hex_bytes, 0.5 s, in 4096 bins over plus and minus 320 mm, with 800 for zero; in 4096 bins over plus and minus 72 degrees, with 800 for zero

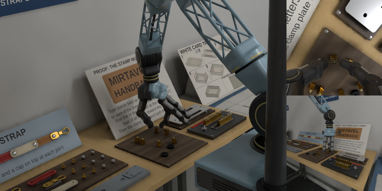R 1 765 1729, 5 100 -1, 98 -5 -20, 21, tips 0 -23 176, 30 125 157, 0 21 178, -30 125 157. Base. Camera 809, -2 35 94, 100 6 0

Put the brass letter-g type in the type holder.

8017FC852800800800DCB800800800800800800800800800800800800800800800
